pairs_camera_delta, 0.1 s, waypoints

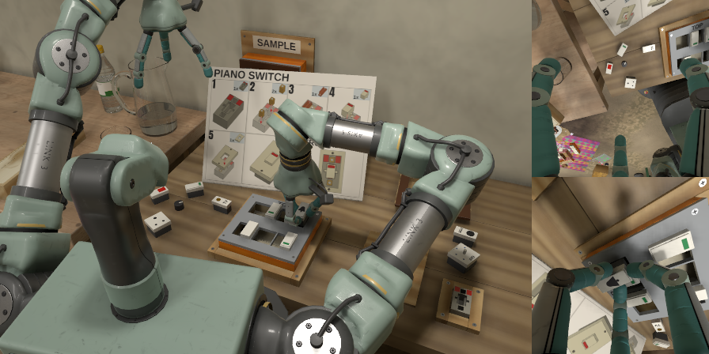R 74 77 949, 11 72 69, -99 14 1, 21, tips 0 -19 145, 15 8 145, -17 9 145. L -201 -230 943, 4 80 59, 97 10 -21, 142, tips 0 82 147, 71 -41 147, -71 -41 147. Base. Camera 707, -4 -80 -59

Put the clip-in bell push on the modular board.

R: position x=-1 y=+6 z=+5 rotation rx=-4.2 ry=-1.0 rz=+1.7 grip=-15 thumb thumb_x=+0 thumb_y=+10 thumb_z=-4 index index_x=-11 index_y=-7 index_z=-6 middle middle_x=+13 middle_y=-10 middle_z=-8 | L: position x=+0 y=+0 z=+0 rotation rx=+0.1 ry=+0.0 rz=+0.0 | base forward=+0 left=+0 turn_left=+0.0
